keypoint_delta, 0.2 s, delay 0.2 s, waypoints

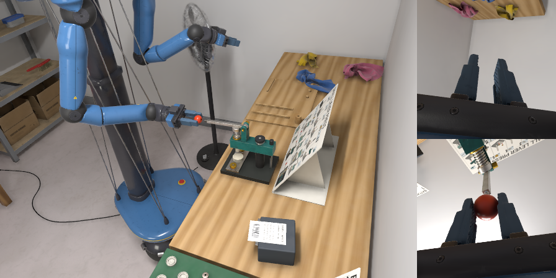R -119 739 1083, 91 -3 -42, 40 -26 88, 32. L 73 609 1531, 81 43 39, -43 0 90, 24. Base. Camera 1717, -6 61 79, 100 10 0

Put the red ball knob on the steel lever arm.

R502501497513485528489519473 L500500501500500498500500498 B500499500
